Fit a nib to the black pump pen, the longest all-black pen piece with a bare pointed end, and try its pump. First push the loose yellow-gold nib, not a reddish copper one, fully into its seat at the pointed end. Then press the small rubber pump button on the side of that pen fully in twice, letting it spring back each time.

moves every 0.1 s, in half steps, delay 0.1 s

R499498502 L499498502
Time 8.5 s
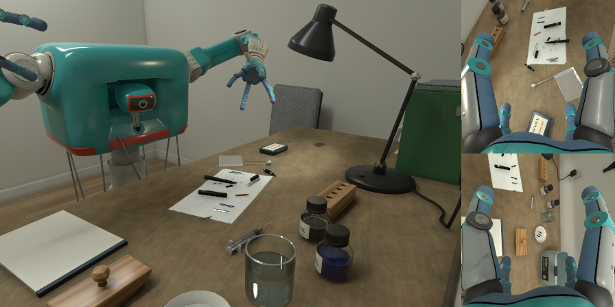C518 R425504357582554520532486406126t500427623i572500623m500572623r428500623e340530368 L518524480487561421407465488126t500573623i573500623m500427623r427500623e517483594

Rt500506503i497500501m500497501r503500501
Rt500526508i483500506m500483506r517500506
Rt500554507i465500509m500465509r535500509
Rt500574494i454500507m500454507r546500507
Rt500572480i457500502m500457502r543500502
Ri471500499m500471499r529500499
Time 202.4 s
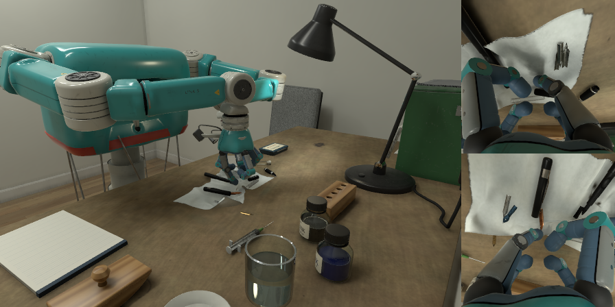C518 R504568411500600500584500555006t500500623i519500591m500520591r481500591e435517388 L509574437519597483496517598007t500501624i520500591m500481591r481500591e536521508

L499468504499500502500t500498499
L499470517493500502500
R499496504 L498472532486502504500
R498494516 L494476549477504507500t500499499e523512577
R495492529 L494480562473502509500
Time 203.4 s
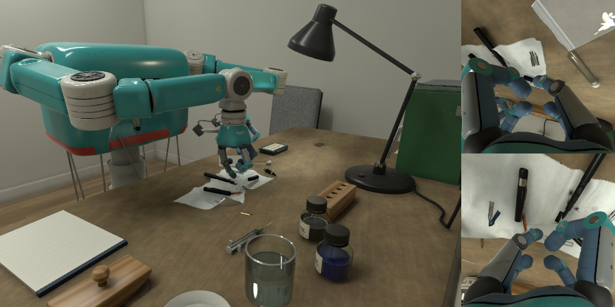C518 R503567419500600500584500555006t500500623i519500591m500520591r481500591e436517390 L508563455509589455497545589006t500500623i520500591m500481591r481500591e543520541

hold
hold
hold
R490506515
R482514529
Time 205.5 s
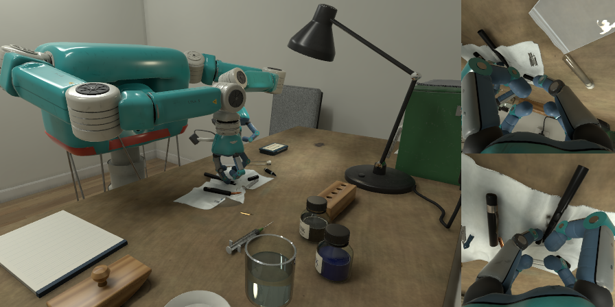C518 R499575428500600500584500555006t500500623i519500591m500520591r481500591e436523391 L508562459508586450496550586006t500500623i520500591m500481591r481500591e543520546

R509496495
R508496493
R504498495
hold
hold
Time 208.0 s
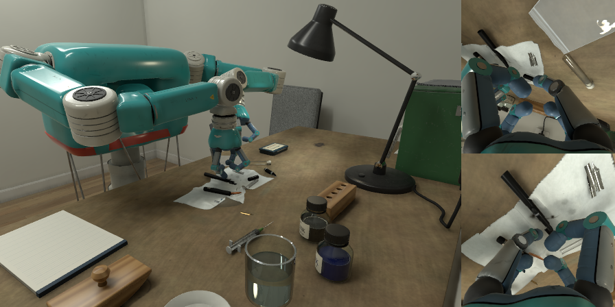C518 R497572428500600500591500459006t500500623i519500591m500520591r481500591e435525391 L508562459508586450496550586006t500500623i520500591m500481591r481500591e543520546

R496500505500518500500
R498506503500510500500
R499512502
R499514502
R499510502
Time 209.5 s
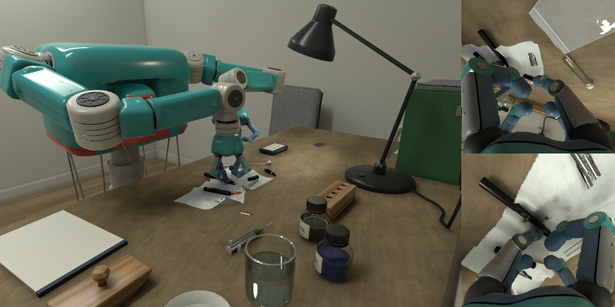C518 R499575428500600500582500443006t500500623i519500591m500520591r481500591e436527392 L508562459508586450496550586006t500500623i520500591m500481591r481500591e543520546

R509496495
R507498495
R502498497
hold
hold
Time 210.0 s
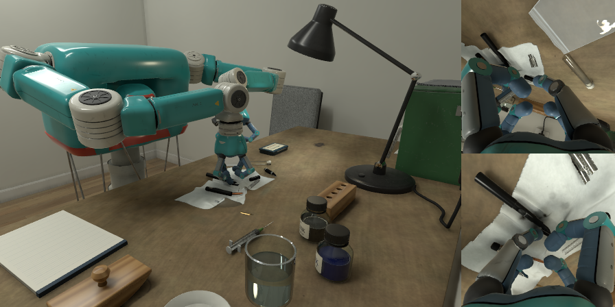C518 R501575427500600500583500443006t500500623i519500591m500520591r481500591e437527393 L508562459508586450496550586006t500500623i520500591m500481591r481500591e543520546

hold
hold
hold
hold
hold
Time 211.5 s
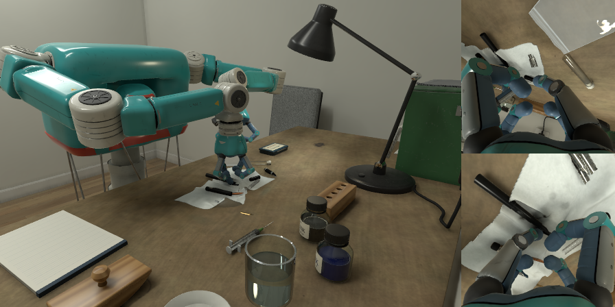C518 R501575427500600500583500444006t500500623i519500591m500520591r481500591e437527393 L508562459508586450496550586006t500500623i520500591m500481591r481500591e543520546

hold
hold
hold
hold
hold
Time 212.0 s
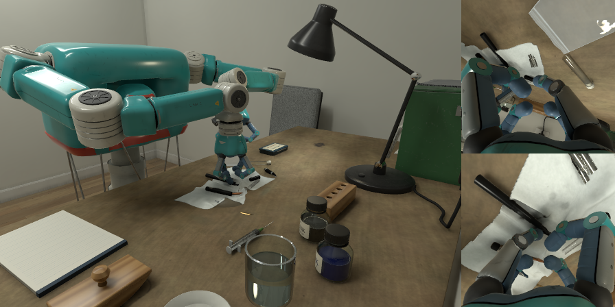C518 R501575427500600500583500444006t500500623i519500591m500520591r481500591e437527393 L508562459508586450496550586006t500500623i520500591m500481591r481500591e543520546

hold
hold
hold
hold
Le503480500
Le507452498
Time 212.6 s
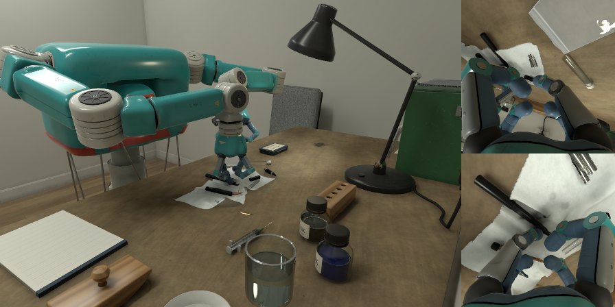C518 R501575427500600500583500444006t500500623i519500591m500520591r481500591e437527393 L508562459508586450496550586006t500500623i520500591m500481591r481500591e543520546

Le506438492
Le506432492
Le502436488
Le498438486
L499498502e497440485
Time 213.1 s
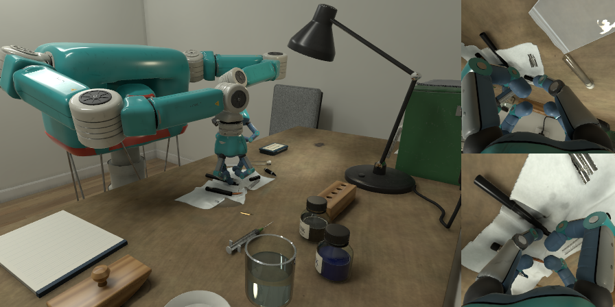C518 R501575427500600500583500444006t500500623i519500591m500520591r481500591e437527393 L508562459508586450496550586006t500500623i520500591m500481591r481500591e544505544

Le496440486
L499498502500502500500e492444484
Le491444483
Le487444477
Le486444476
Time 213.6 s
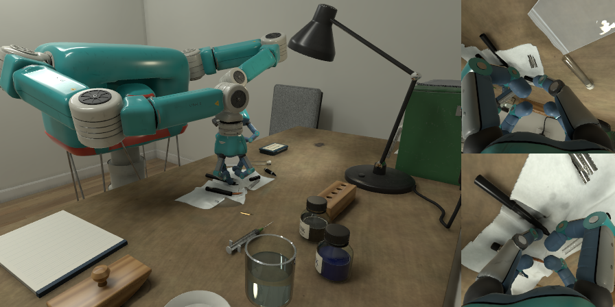C518 R501575427500600500583500444006t500500623i519500591m500520591r481500591e437527393 L508563459507586450497550586006t500500623i520500591m500481591r481500591e543489539

Le483446474
R499492502 L499496504500502500500e487462487
R498486499 L501496508497508500500e497486513
R498480499 L500496516493514502500
R497476500500498500500 L499496520490516503500
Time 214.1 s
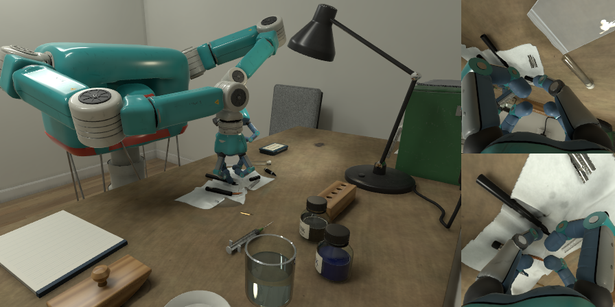C518 R501574426500600500583500443006t500500623i519500591m500520591r481500591e437526393 L508562459506586449499551586006t500500623i520500591m500481591r481500591e540477536

R496476502500492500500 L498496522489520504500
R493480505500484500500 L500496526486526504500
R492480507500478500500 L500496528486528504500
R491474508500470500500 L500496528486528504500
R489474507500466500500 L500496526486526504500
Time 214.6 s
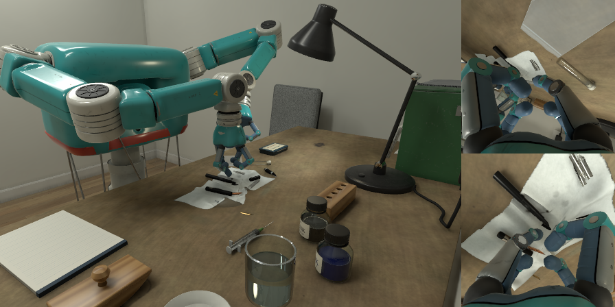C518 R500569427500600500588500453006t500500623i519500591m500520591r481500591e437523392 L508562465491580440514561578006t500500623i520500591m500481591r481500591e539479551

R489480507500466500500 L500498523488522506500
R491486508500466500500e498486493 L501496518492518504500
R491492508500464500500 L502496514493514502500
R490494510500464500500 L500496510494510501500
R490496510500464500500
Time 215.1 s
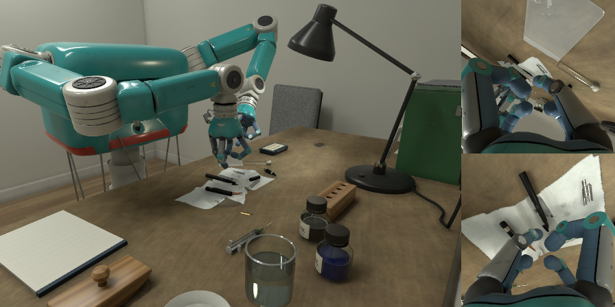C518 R497565429500600500599500484006t500500623i519500591m500520591r481500591e436520391 L508561471476572436526569568006t500500623i520500591m500481591r481500591e536474556

R490494510498464499500
R489494507500466500500
R491494508500466500500
R490494510500464500500
R490494510500464500500
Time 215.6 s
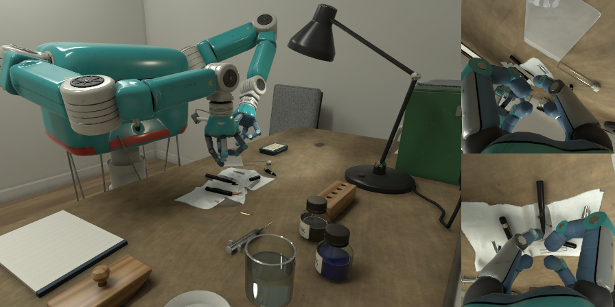C518 R495564431500600500598500518006t500500623i519500591m500520591r481500591e436519390 L508561471474572435527570566006t500500623i520500591m500481591r481500591e536473556

R491496508500466500500
R491496508500466500500
R490494510500464500500
R490494510500464500500
R490496510500464500500
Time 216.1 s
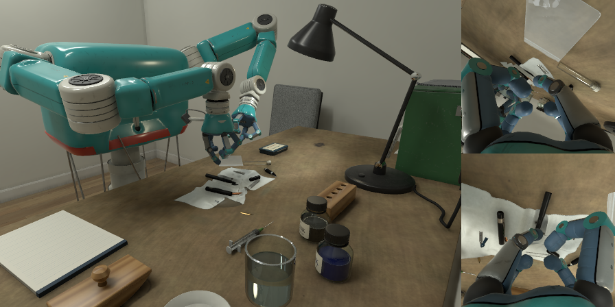C518 R493563433500600500589500546006t500500623i519500591m500520591r481500591e436519389 L508561471474572435527570566006t500500623i520500591m500481591r481500591e536473556

R490496510500464500500
R490494510500466500500
R491494508500468500500
R492496507500470500500
R493496505500474500500
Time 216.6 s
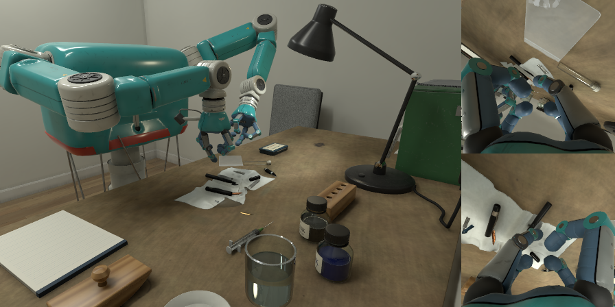C518 R490563435499600500566500575006t500500623i519500591m500520591r481500591e436518389 L508561471474572435527570566006t500500623i520500591m500481591r481500591e536473556

R493496505498482499500
R495496503498490499500
R499496502500496500500
hold
hold
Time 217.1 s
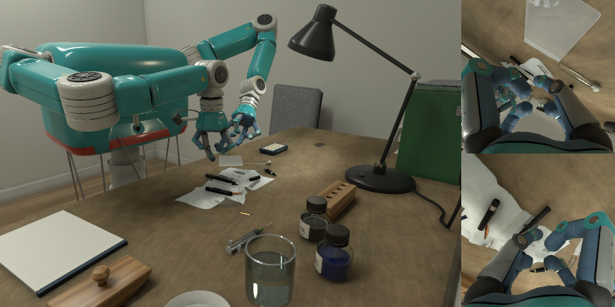C518 R489562436500600500554500584006t500500623i519500591m500520591r481500591e435518388 L508561471474572435527570566006t500500623i520500591m500481591r481500591e536473556

hold
Rt500496502i502500504m500501505r498500504
Rt500477507i517500522m500509520r483500522
Rt500454507i545500531m500530532r455500531
Rt500440500i568500517m500545527r432500516
Rt500448494m500541515r443500502
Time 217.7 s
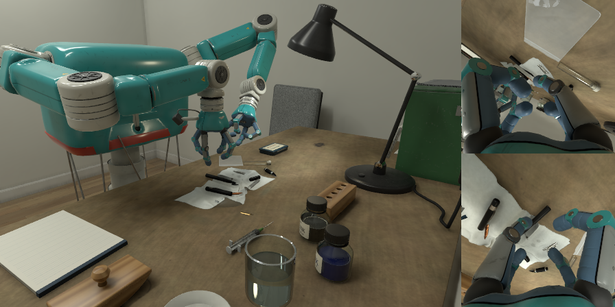C518 R489562436500600500554500584034t500480630i532500611m500528609r468500612e435518389 L508561471474572435527570566006t500500623i520500591m500481591r481500591e536473556

Rt500468492i537500489r463500489
Ri515500491m500514499
Ri508500494
Rt500499499i506500495m500502499r494500495
R497502500505498497500t500509500m500491500
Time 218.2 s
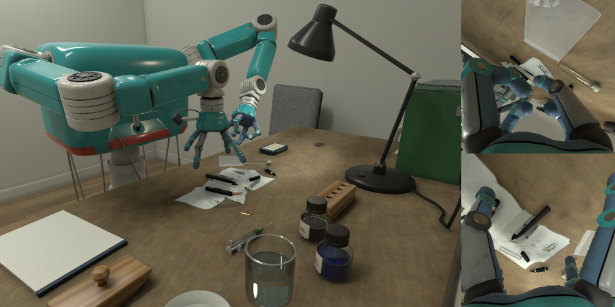C518 R489562436500600500554500584126t500428623i593500611m500572624r408500612e435518389 L508561471474572435527570566006t500500623i520500591m500481591r481500591e536473556

R494508498512498492500t500513500m500488500r496500497
R494512495516498490500t500512500m500490500r498500499
R494512495516498490500t500508499m500491499
R494512498516498490500t500506499m500490499
R492512497516498490500t500505500m500490500
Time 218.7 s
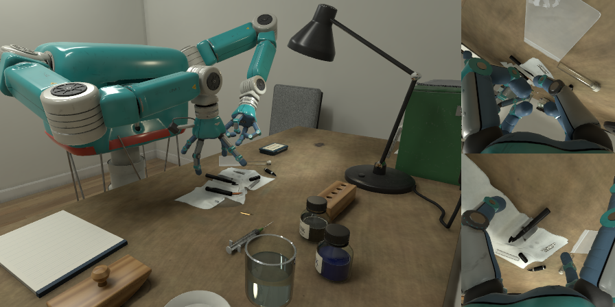C518 R488565436507599512552486584102t500442623i596500608m500558624r403500608e430522384 L508561471474572435527570566006t500500623i520500591m500481591r481500591e536473556

R494514495516498490500t500505500m500489500
R495514496516500490500t500506500m500488498
R496508499512500492500t500507500m500489496
Rt500508500m500488492e489502491
Rt500508499m500487489
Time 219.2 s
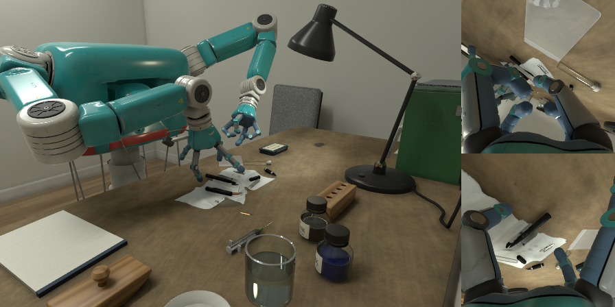C518 R487569435515596524550471582079t500450623i596500608m500543622r404500608e422530379 L508561471474572435527570566006t500500623i520500591m500481591r481500591e536473556

Rt500507497m500488491
Rt500508495m500489495
Rt500510492m500489498
R500498500t500512491m500488500
Rt500511493m500490500
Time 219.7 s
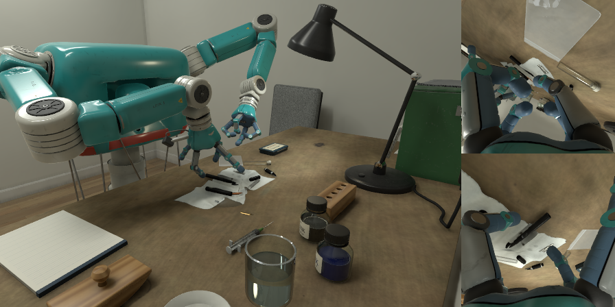C518 R487569435515596525550471582049t500463618i596500608m500526611r404500608e422529378 L508561471474572435527570566006t500500623i520500591m500481591r481500591e536473556

Rt500508496m500495500
Rt500506499m500496500
Rt500505500
Rt500505500m500498500
Rt500506500
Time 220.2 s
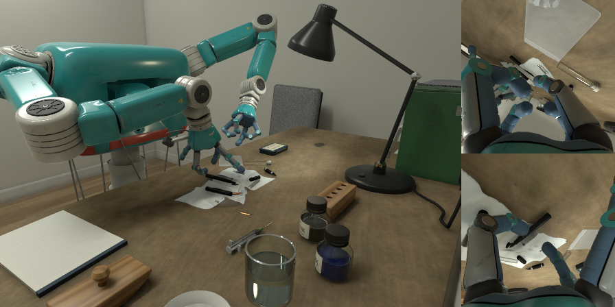C518 R487569435515596525550471582027t500476612i596500608m500516612r404500608e422529378 L508561471474572435527570566006t500500623i520500591m500481591r481500591e536473556

Rt500505500
Rt500505500
R499500502t500501499i500500501m500498499
R499510504t500501500m500500499
R499516507t500502500
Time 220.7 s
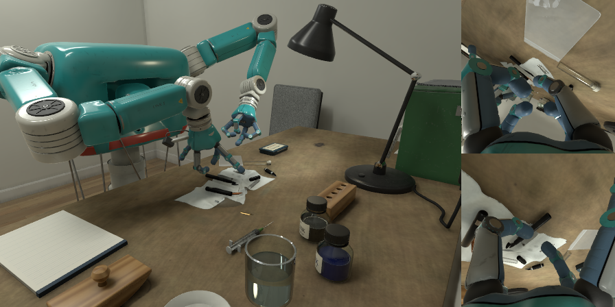C518 R487570435515596525550471582018t500483611i596500608m500515611r404500608e422529378 L508561471474572435527570566006t500500623i520500591m500481591r481500591e536473556

R501516508t500502500m500501500
R502514507
R502514504
R502514504i500500499
R501514506
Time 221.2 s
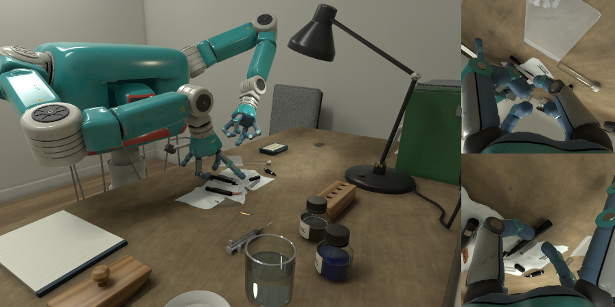C518 R488574437515596525550471582017t500485611i596500609m500515611r404500608e422532380 L508561471474572435527570566006t500500623i520500591m500481591r481500591e536473556

R501512506i501500499
R500508503
R500506503i500500501
Ri500500501
hold
